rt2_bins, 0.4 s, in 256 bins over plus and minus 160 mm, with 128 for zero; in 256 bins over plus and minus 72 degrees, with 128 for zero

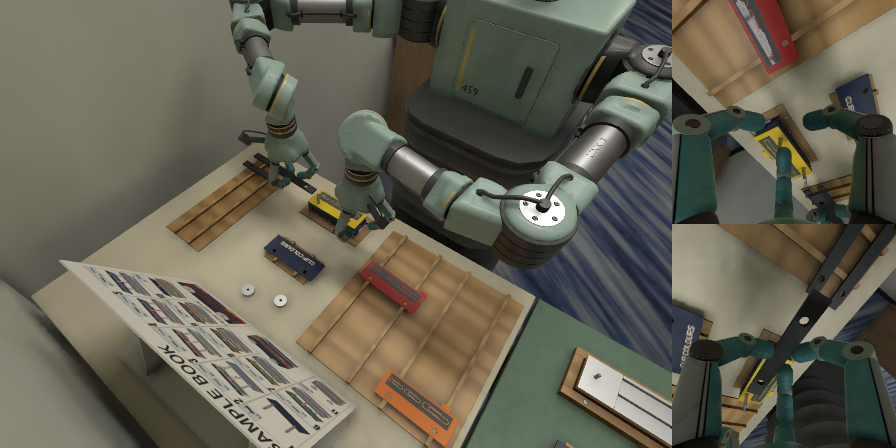R 388 -294 87, -11 -2 -99, -99 -4 11, 20, tips 0 -20 133, 13 10 131, -15 10 131. L 405 -87 88, -2 -1 -100, 100 4 -2, 44, tips 0 30 133, 26 -15 133, -26 -15 132. Base. Camera 819 204 708, -49 -41 -77, -65 76 1

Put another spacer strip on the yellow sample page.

0 117 186 125 128 128 128 246 128 128 128 128 128 128 128 128 128 169 194 127 129 130 128 176 128 128 128 128 128 128 128 128 128 128 128 128
